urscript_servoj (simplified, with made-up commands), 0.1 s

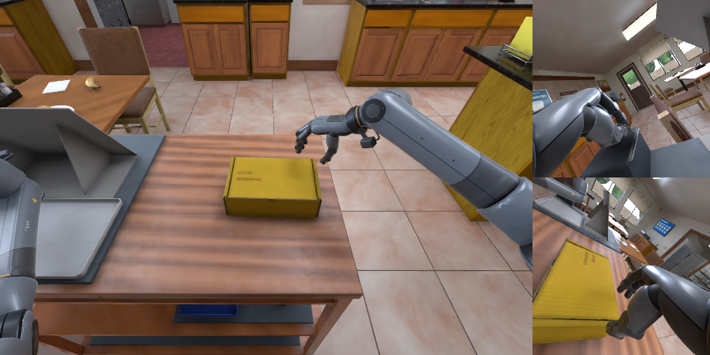R joints 48 54 -37 96 89 -57 -23, 647 -127 977, 9 18 -98, 49 85 21, 55, tips 17 11 124, 27 83 125, 6 82 124, -16 83 121. L joints 21 35 22 62 -54 -74 89, 473 775 981, -2 69 -73, 23 -70 -67, 0, tips 16 -43 122, 24 -52 124, 6 -44 65, -13 -41 58. Torso joints 640. Base. Head 0 45. Camera 131 0 1398, 71 0 -71, 0 -100 0
right: servoj([0.8295, 0.9422, -0.6470, 1.6790, 1.5500, -0.9933, -0.3937])
right: rq_move(109)
right: set_thumb([0.017, 0.011, 0.124])
right: set_index([0.027, 0.083, 0.125])
right: set_middle([0.006, 0.082, 0.124])
right: set_ring([-0.016, 0.083, 0.121])
left: servoj([0.3581, 0.6150, 0.3900, 1.0851, -0.9494, -1.2879, 1.5513])
left: rq_move(255)
left: set_thumb([0.016, -0.043, 0.122])
left: set_index([0.024, -0.052, 0.124])
left: set_middle([0.006, -0.044, 0.065])
left: set_ring([-0.013, -0.041, 0.058])
set_torso([0.640])
set_base([0.000, 0.000, 0.0000])
set_head([-0.0005, 0.7850])

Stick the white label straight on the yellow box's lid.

right: set_middle([0.006, 0.083, 0.124])
left: servoj([0.3560, 0.6258, 0.4115, 1.1454, -0.9326, -1.3065, 1.4847])
left: set_thumb([0.017, -0.043, 0.122])
left: set_index([0.024, -0.049, 0.123])
left: set_middle([0.006, -0.045, 0.064])
set_base([0.000, 0.000, 0.0006])
